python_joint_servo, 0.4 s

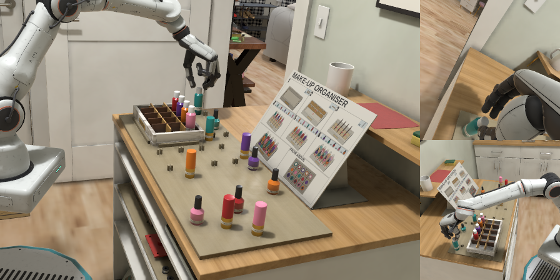R joints -49 28 74 -45 60 36, 586 510 134, 0 0 -100, 99 17 0, 25, tips 22 43 176, 34 89 178, 9 90 178, -14 57 94, -31 55 84. Torso joints 361. Camera 702 -1221 668, -3 92 -40, 99 7 8
arm.servo_j([-0.862, 0.495, 1.287, -0.791, 1.055, 0.634])
arm.gripper.move(0.025)
arm.move_thumb(0.022, 0.043, 0.176)
arm.move_index(0.034, 0.089, 0.178)
arm.move_middle(0.009, 0.090, 0.178)
arm.move_ring(-0.014, 0.057, 0.094)
arm.move_little(-0.031, 0.055, 0.084)
torso.move(0.361)

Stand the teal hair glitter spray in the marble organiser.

arm.servo_j([-0.862, 0.499, 1.322, -0.794, 1.011, 0.674])
arm.gripper.move(0.011)
arm.move_thumb(0.022, 0.050, 0.176)
arm.move_index(0.034, 0.081, 0.178)
arm.move_middle(0.009, 0.081, 0.178)
arm.move_ring(-0.014, 0.057, 0.093)
arm.move_little(-0.030, 0.055, 0.084)
